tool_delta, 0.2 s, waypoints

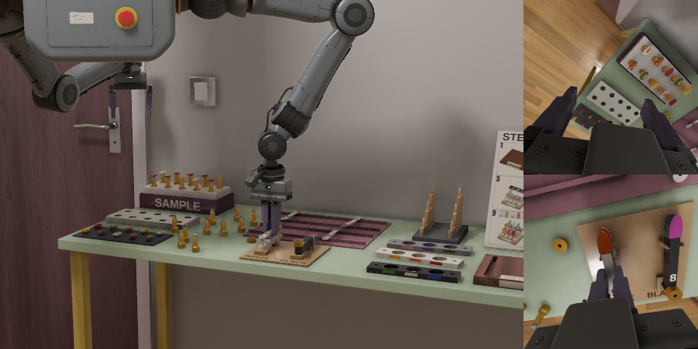R 24 528 2032, 0 100 0, 92 0 -39, 12. L -384 299 2482, 0 100 0, 99 0 13, 94. Base. Camera 582, 0 19 98, 100 0 0

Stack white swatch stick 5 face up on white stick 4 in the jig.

R501500508499499499497 L500500500 B500500500
